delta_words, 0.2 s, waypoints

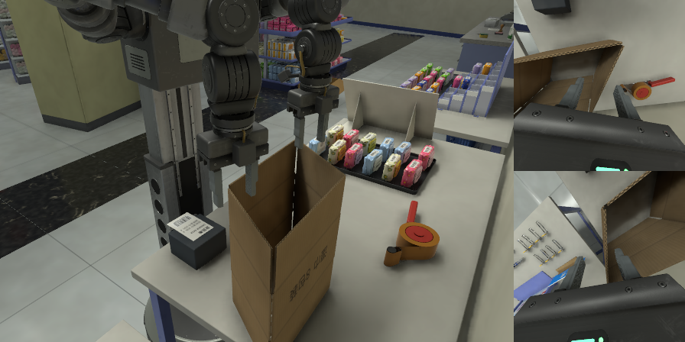R -38 349 532, 0 100 0, 84 0 55, 55. L 125 348 762, 0 100 0, 84 0 54, 55. Base. Camera 1494, 0 49 87, 100 0 0

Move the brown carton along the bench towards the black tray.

R away 1 tipaway 0 L away 1 tipaway 0 B500500500
